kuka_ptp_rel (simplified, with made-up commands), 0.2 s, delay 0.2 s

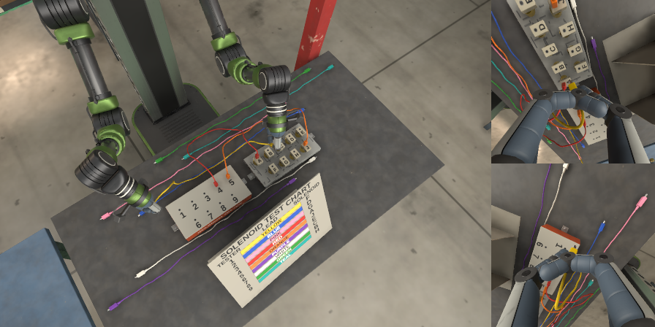R joints 16 41 96 30 -100 147, 679 -336 1027, 8 0 -100, -86 -51 -7, 0, tips 0 -14 146, 12 -21 98, -12 6 142. L joints -7 42 92 15 -89 164, 717 114 1019, 11 -4 -99, 88 -46 11, 0, tips 0 15 146, 12 22 98, -12 -6 142. Torso joints 538. Base. Camera 1035 -244 1979, -30 23 -93, 58 81 1

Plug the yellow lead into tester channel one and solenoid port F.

R: PTP_REL {A1 1.42, A2 -2.65, A3 -4.73, A4 7.02, A5 4.92, A6 -1.66}
L: PTP_REL {A1 2.64, A2 -2.21, A3 -4.42, A4 9.38, A5 5.92, A6 -4.13}
